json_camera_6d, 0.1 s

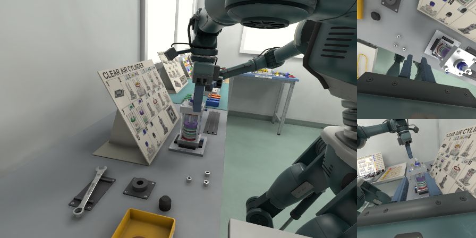R 114 -142 864, -32 33 -89, -95 -18 27, 40. L 51 -36 570, -9 93 37, 3 -36 93, 21. Base. Camera 1143, 7 -93 -37
{"right": {"position": [0.114, -0.142, 0.864], "rotation": [0.065, -0.926, -0.371, -0.946, -0.176, 0.273], "gripper": 0.040}, "left": {"position": [0.051, -0.036, 0.570], "rotation": [-0.996, -0.090, -0.006, 0.027, -0.365, 0.931], "gripper": 0.021}, "base": [0.000, 0.000, 0.000]}

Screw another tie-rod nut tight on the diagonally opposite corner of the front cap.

{"right": {"position": [0.114, -0.143, 0.864], "rotation": [0.065, -0.926, -0.371, -0.946, -0.176, 0.273], "gripper": 0.040}, "left": {"position": [0.045, -0.007, 0.552], "rotation": [-0.924, 0.062, -0.377, -0.373, -0.364, 0.853], "gripper": 0.021}, "base": [0.000, 0.000, 0.000]}
